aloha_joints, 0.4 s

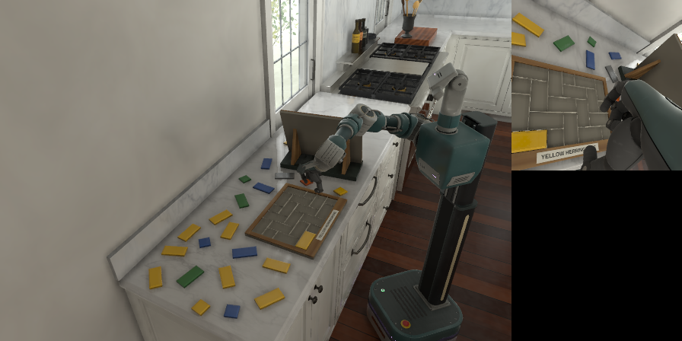R joints 114 -8 -109 43 -87 116 -64, 620 32 251, -8 1 -100, 22 -97 -2, 34, tips 15 13 110, 15 80 110, 6 44 74, -10 40 66, -21 39 60. Torso joints 714. Base. Camera 1061 1111 1110, -18 -81 -55, -96 26 -6
[1.985, -0.148, -1.898, 0.745, -1.525, 2.017, -1.116, 0.35, 0.015, 0.013, 0.110, 0.015, 0.080, 0.110, 0.006, 0.044, 0.074, -0.010, 0.040, 0.066, -0.021, 0.039, 0.060, 0.714, 0.000, 0.000, 0.000]

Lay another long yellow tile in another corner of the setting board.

[2.243, -0.100, -2.231, 0.791, -1.104, 2.019, -1.061, 0.36, 0.015, 0.013, 0.110, 0.015, 0.080, 0.110, 0.006, 0.044, 0.073, -0.010, 0.040, 0.065, -0.021, 0.039, 0.060, 0.714, 0.000, 0.000, 0.000]
